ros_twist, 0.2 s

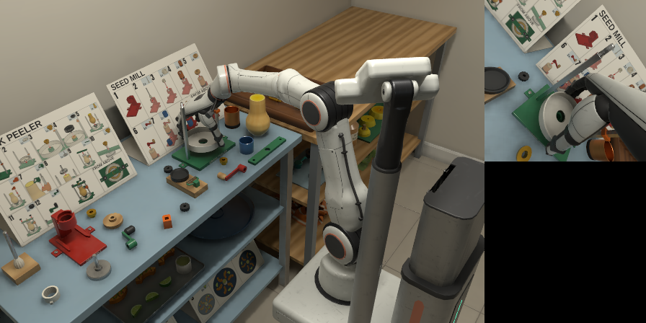R 707 -109 64, 3 -15 -99, 98 22 0, 124, tips 22 -9 177, 34 136 178, 9 137 178, -14 61 79, -32 60 72. Base. Camera -325 853 985, 53 -60 -59, -77 -64 -4

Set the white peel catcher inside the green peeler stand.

twist: {linear: {x: 0.000, y: 0.001, z: -0.010}, angular: {x: 0.02, y: 0.00, z: 0.00}}
gripper: {position: 0.110}
thumb: {thumb_x: 0.000, thumb_y: 0.000, thumb_z: 0.000}
index: {index_x: 0.000, index_y: 0.000, index_z: 0.000}
middle: {middle_x: 0.000, middle_y: 0.000, middle_z: 0.000}
ring: {ring_x: 0.000, ring_y: 0.000, ring_z: 0.000}
little: {little_x: 0.000, little_y: 0.000, little_z: 0.000}
cmd_vel: {linear: {x: 0.000, y: 0.000}, angular: {z: 0.00}}
